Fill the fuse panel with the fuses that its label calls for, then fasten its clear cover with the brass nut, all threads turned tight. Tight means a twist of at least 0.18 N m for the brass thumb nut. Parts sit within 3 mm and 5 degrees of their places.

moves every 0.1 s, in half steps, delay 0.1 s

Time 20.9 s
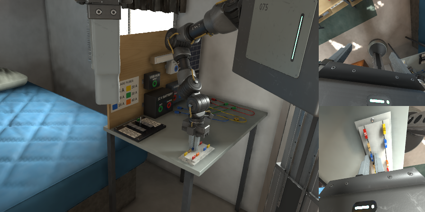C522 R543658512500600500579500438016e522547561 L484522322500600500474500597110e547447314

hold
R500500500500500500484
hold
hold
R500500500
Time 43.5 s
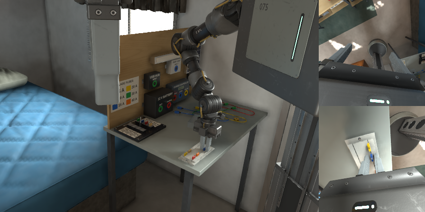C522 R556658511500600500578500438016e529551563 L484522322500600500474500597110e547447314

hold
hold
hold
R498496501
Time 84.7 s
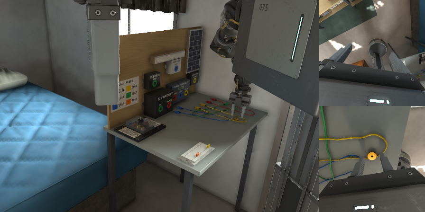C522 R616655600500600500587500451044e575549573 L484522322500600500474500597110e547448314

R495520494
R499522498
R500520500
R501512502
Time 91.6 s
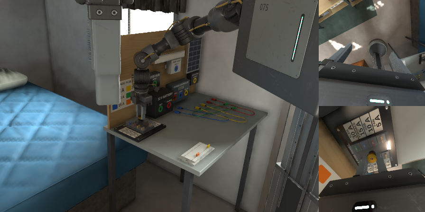C522 R481646562500600501555500416025e529539568 L484522322500600500474500597110e547448314

R501506497501608502500
R501506497501608502500
R501506497501608502500
R501506497498608501500e504508498
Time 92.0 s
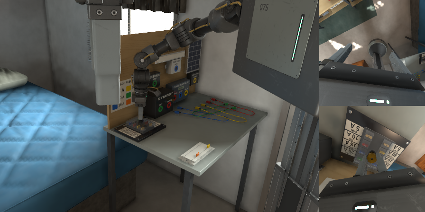C522 R481646562500600501489501401025e530541568 L484522322500600500474500597110e547448314

R499506498499610503500
R499506498501602502500
R499506498500564500500
R501504497500526500500
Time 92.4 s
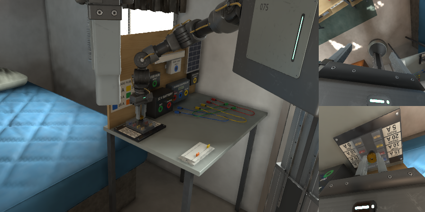C522 R481646562500600501423501436025e531542568 L485522322500600500474500597110e547448314

hold
hold
R501506497500500500511
hold
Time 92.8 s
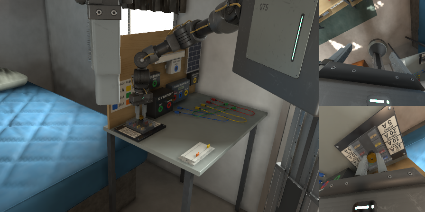C522 R481646562500600501417501445025e531543568 L484522322500600500474500597110e547448314

R500504500
hold
R500498500500492500500
R500498500500456500500
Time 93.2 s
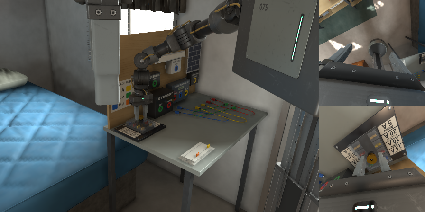C522 R481647562500600501417501444036e531543567 L484522322500600500474500597110e547448314

R500498500500418500500
R500500500499398498500
R500500500499394498500
R500500500500392500500
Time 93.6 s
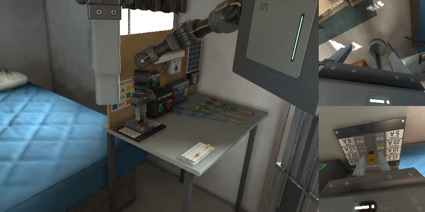C522 R481647562500600501453501412036e530542568 L484522322500600500474500597110e547448314

R500500500500392500500
R500500500499392498500
R500498500499392498500
R500498500500392500500
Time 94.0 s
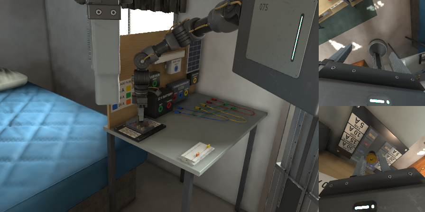C522 R481647562500600500529500404036e529540568 L484522322500600500474500597110e547448314

R502500499500392500500
R500500500500392500500
R500500500500392500500
R500500500500394500500
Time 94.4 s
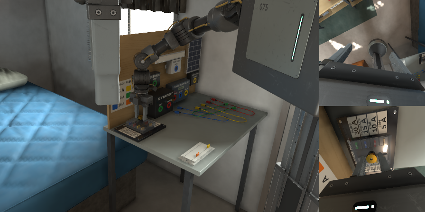C522 R481647562500600500593500463036e528538568 L484522322500600500474500597110e547448314

R502500499500394500500
R500498500500394500500
R500500500502400499500
R500500500500436500500e490492498
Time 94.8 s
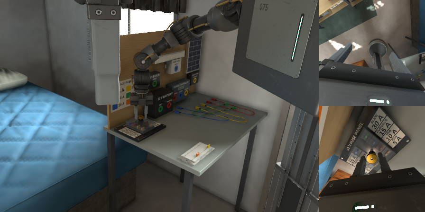C522 R481647562500600500596500529036e527537568 L484522322500600500474500597110e547448314

R502500499500474500500
R500498500500496500500
hold
R499500498500502500484
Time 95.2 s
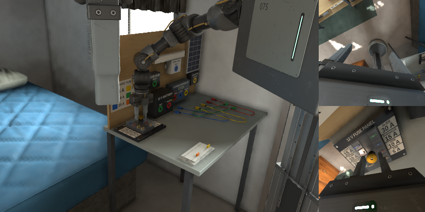C522 R481647562500600500583500556036e526535568 L484522322500600500474500597110e547447314

hold
R500500500500500500500
hold
hold
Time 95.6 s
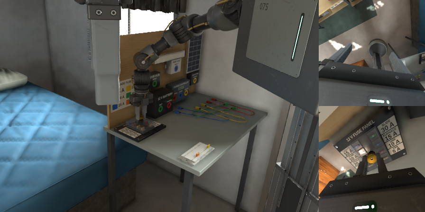C522 R481647562500600501583500555025e526536568 L484522322500600500474500597110e547447314

hold
R500500500500506500494
R500500500500544500500
R500500500500584500500
R500500500500604500500
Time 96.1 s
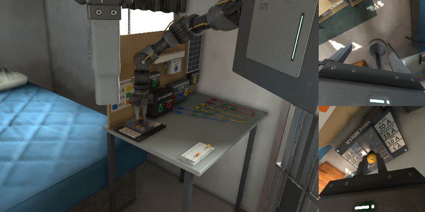C522 R481647562500600500596500528025e527536568 L484522322500600500474500597110e547447314

R500500500501608502500
R500500500501608502500
R500498500501608502500
R500498500501606502500
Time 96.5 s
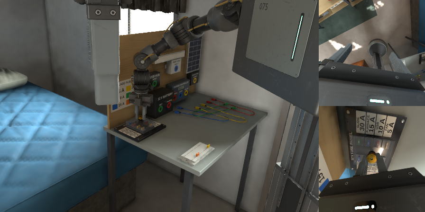C522 R481647562500600500592500460025e527538568 L484522322500600500474500597110e547447314

R502498499501606502500
R502498499501608502500
R502498499501608502500
R502498499501608502500
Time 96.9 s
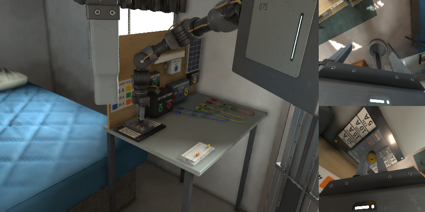C522 R481647562501600500537500407025e529540568 L484522322500600500474500597110e547447314

R504498498501606502500
R504498498501608502500e501502502
R503498496500608500500
R503498496500606500500
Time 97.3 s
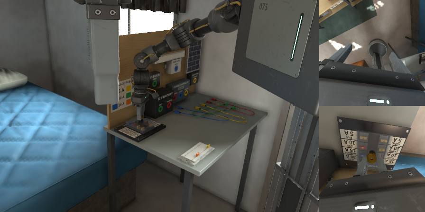C522 R481647562500600500460500408025e530541568 L484522323500600500474500597110e547447314

R503498496500600500500
R503498496500564500500
R503498496500524500500
hold
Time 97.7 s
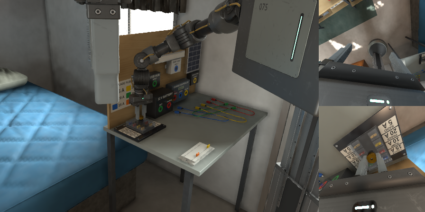C522 R481647562500600500417500444025e531543567 L484522323500600500474500597110e547447314

hold
R502498495500498500511
hold
hold
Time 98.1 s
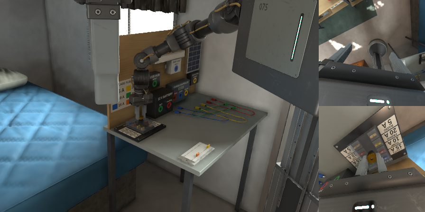C522 R481647562500600500416500445032e531543567 L484522323500600500474500597110e547447314

hold
R500500500500492500500
R499500503500456500500
R501500502500418500500
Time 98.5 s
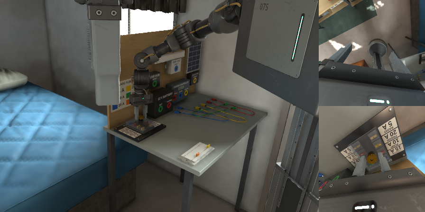C522 R481647561500600500420500440036e531543567 L484522322500600500474500597110e547447314

R500500500500396500500
R500500500500392500500
R500498500500394500500
R500498500500392500500
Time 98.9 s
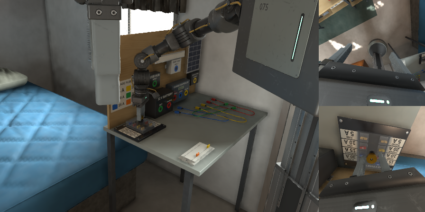C522 R481647562500600500482500402036e530541568 L484522322500600500474500597110e547448314

R499500498500394500500
R502500499502392499500
R500500500502392499500
R500500500499392498500
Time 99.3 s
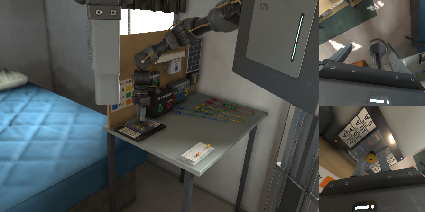C522 R481647562500600501557501418036e529539568 L484522322500600500474500597110e547448314

R500498500499394498500
R500498500500394500500
R500500500500394500500
R500500500500392500500
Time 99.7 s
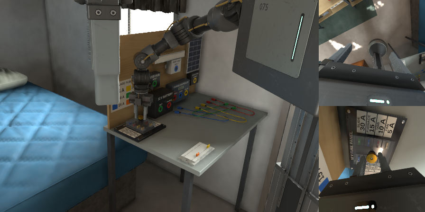C522 R481647562500600500598500481036e528538568 L484522322500600500474500597110e547447314

R500500500500392500500
R500500500500400500500
R502500499500436500500
R502500499500476500500
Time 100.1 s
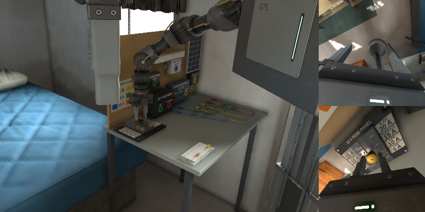C522 R481647562500600500585500552036e527536568 L484522322500600500474500597110e547447314

hold
hold
R500498500500502500484
hold
hold
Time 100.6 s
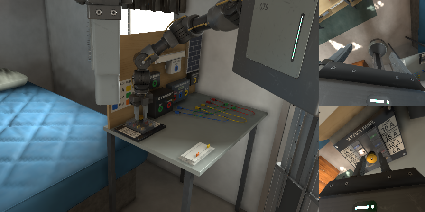C522 R481647562500600500583500555036e527536568 L484522322500600500474500597110e547447314

hold
R500500500
hold
R500500500500506500494
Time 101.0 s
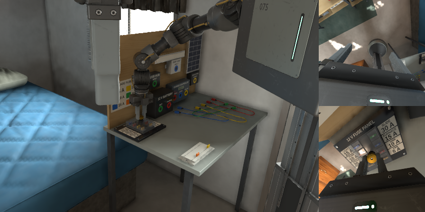C522 R481647562500600500583500555025e527536568 L484522322500600500474500597110e547447314

R500500500500542500500
R500500500500582500500
R500500500500604500500e500502500
R500500500501608502500
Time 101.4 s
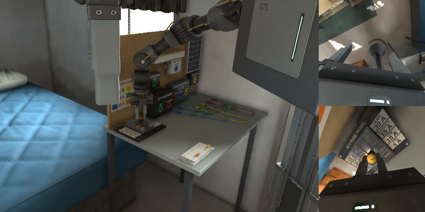C522 R481647562500600500600500509025e527537568 L484522322500600500474500597110e547448314

R500500500501608502500
R500500500500606500500
R502500499501608502500
R502500499501608502500
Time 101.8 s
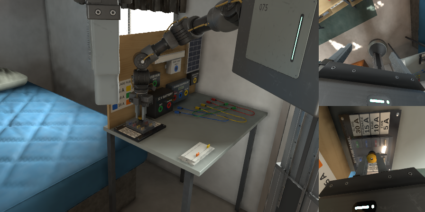C522 R481647562501600500583500444025e528538568 L484522322500600500474500597110e547448314

R502500499500608500500
R502500499500606500500
R502500499501606502500
R502500499501606502500
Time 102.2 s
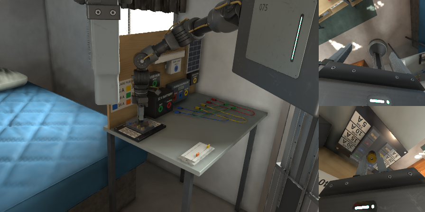C522 R481647562500600500518500402025e529540568 L484522322500600500474500597110e547448314

R501500497501606502500
R503500496500608500500
R503500496500608500500
R503500496501602502500e504504500
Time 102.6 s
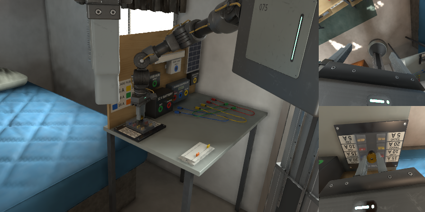C522 R481647562500600500436500423025e531543568 L484522323500600500474500597110e547448314

R503500496501564502500
R503500496500524500500
hold
hold
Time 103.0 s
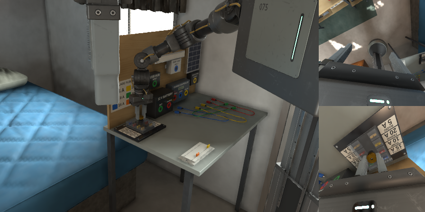C522 R481647562500600501416500445025e531543568 L484522322500600500474500597110e547448314

R503500496500498500511
hold
hold
hold
R499498498500492500500
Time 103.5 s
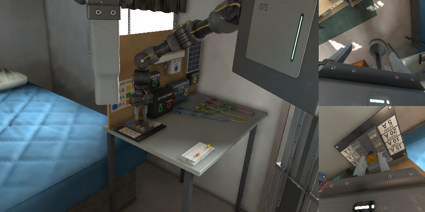C522 R481647562500600501416500445036e531543568 L484522322500600500474500597110e547448314

R498498501500456500500
R498500501499416498500
R500500500499396498500
R500500500500394500500
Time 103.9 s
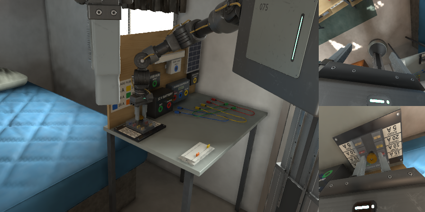C522 R481647562500600500445501416036e530542568 L484522322500600500474500597110e547448314

R500498500500392500500
R502498499500392500500
R500500500500394500500
R500500500499394498500
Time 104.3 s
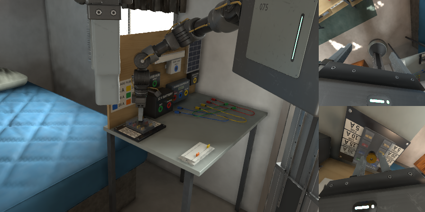C522 R481647562500600500511500401036e530540568 L484522322500600500474500597110e547448314

R500500500499394498500
R500500500500392500500
R500500500500392500500
R500498500500392500500
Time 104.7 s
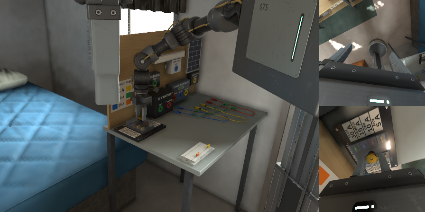C522 R481647562500600500577500437036e528539568 L484522322500600500474500597110e547448314

R500498500500392500500
R500500500500394500500
R500500500500392500500
R500500500500398500500
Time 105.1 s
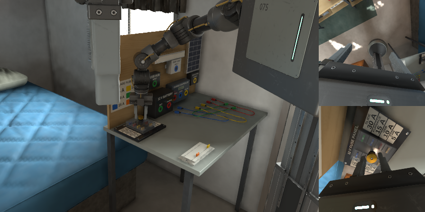C522 R481647562500600500598500520036e527537568 L484522322500600500474500597110e547448314

R502500499500438500500
R502500499500476500500
hold
hold
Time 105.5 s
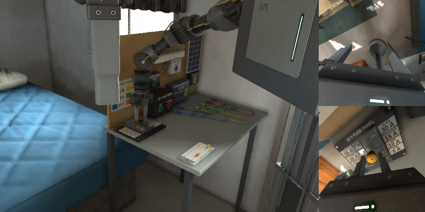C522 R481647562500600500583500556036e527536568 L484522322500600500474500597110e547448314

R500500500500502500484
hold
hold
hold
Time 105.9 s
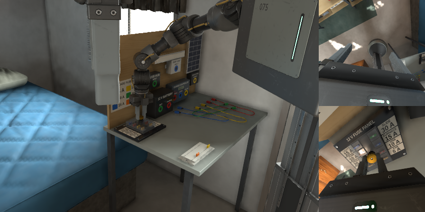C522 R481647562500600500583500555025e527536568 L484522322500600500474500597110e547448314

R500498500500508500500
R500498500500544500494
R500498500500582500500e500500500
R500498500501602502500
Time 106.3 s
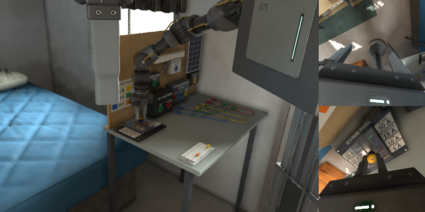C522 R481647562500600500596500528025e527537568 L484522322500600500474500597110e547448314

R500498500501608502500
R500498500500608500500
R500498500500606500500
R502498499501606502500
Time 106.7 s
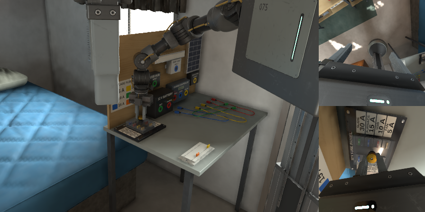C522 R481647562500600500588500452025e528538568 L484522322500600500474500597110e547448314

R502498499501610502500
R502498499500608500500
R502498499500608500500
R502498499501608502500
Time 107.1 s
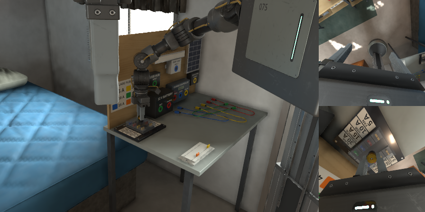C522 R481647562500600500537500407025e529539568 L484522322500600500474500597110e547448314

R502498499501606502500
R501498497500606500500e502504499
R503498496500608500500
R503498496500608500500
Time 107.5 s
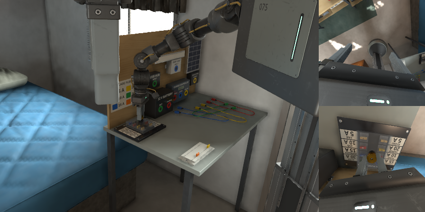C522 R481647562500600500461500408025e530541568 L484522322500600500474500597110e547448314

R503498496500600500500
R503498496500562500500
R503498496500524500500
hold
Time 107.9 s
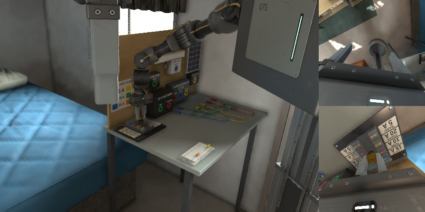C522 R481647562500600500417500444025e531543567 L484522323500600500474500597110e547448314

hold
R501498497500500500511
hold
hold
hold
